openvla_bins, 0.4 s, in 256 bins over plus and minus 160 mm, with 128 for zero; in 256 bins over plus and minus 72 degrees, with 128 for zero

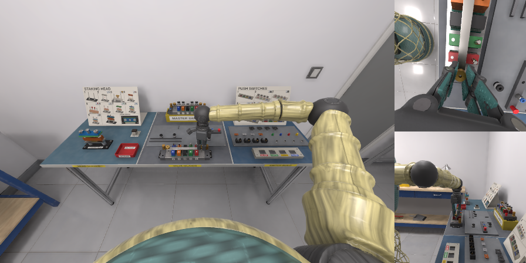R 28 87 794, 0 74 68, 18 -67 72, 20. Head -10 42. Camera 675, 0 -74 -67

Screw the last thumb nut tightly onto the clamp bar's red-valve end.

128 128 128 128 163 161 23 128 128
